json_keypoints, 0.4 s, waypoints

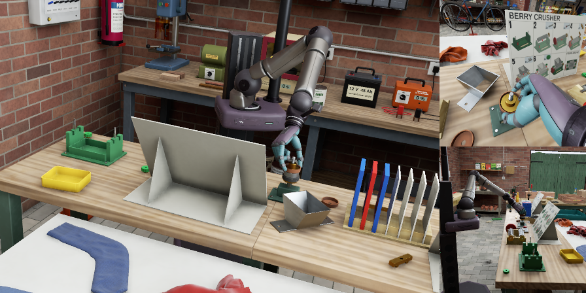R 617 49 119, 45 21 -87, 42 -91 0, 34, tips 15 12 124, 15 79 125, 6 44 73, -10 40 65, -21 39 59. Base. Camera 1991 -454 733, -91 17 -37, 15 98 9
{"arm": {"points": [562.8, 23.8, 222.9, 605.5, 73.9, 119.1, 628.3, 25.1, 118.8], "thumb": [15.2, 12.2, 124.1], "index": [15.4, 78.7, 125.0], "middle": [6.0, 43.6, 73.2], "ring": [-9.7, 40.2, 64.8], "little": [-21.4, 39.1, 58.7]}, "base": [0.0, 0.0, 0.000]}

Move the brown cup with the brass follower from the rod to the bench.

{"arm": {"points": [563.4, 25.0, 245.1, 609.0, 68.0, 140.9, 625.6, 32.9, 140.9], "thumb": [16.2, 24.2, 123.1], "index": [16.4, 65.7, 124.0], "middle": [6.0, 43.6, 68.9], "ring": [-9.7, 40.2, 60.8], "little": [-19.9, 39.1, 54.5]}, "base": [-0.2, 0.1, 0.000]}
